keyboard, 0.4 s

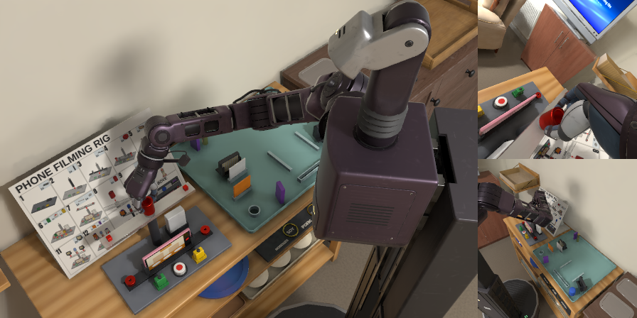R -239 982 695, 0 100 2, -58 2 -81, 19, tips 11 17 105, 13 59 106, 5 38 59, -8 34 52, -18 33 48. Base. Camera 1184, -1 76 65, 100 1 0

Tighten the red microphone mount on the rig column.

> x7 thumb -17 7 -1 index 16 -6 0
